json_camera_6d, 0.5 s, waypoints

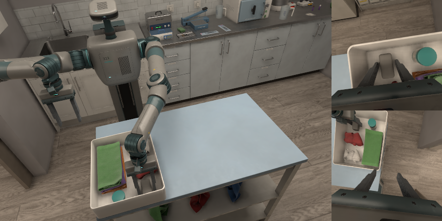R -443 48 976, 11 83 55, -96 23 -14, 76. L -87 358 966, 13 88 46, -96 22 -14, 62. Base. Camera 1761, -7 -75 -66
{"right": {"position": [-0.443, 0.048, 0.976], "rotation": [0.244, 0.511, -0.824, -0.963, 0.226, -0.144], "gripper": 0.076}, "left": {"position": [-0.087, 0.358, 0.966], "rotation": [0.227, 0.426, -0.876, -0.965, 0.220, -0.143], "gripper": 0.062}, "base": [0.000, 0.000, 0.000]}

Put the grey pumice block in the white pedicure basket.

{"right": {"position": [-0.443, 0.048, 0.976], "rotation": [0.243, 0.511, -0.824, -0.963, 0.227, -0.144], "gripper": 0.076}, "left": {"position": [-0.102, 0.262, 0.915], "rotation": [0.227, 0.426, -0.876, -0.965, 0.220, -0.143], "gripper": 0.062}, "base": [0.000, 0.000, 0.000]}
